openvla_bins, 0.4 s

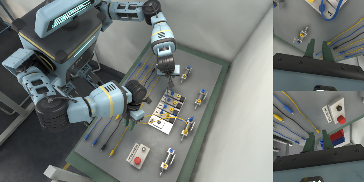R -37 167 821, -16 81 56, 70 49 -52, 23. L 192 -85 976, 27 20 94, -96 -2 28, 23. Base. Camera 939, -1 -52 -86

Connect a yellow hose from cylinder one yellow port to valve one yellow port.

91 167 126 98 72 130 54 110 97 167 192 141 162 53 128 128 128
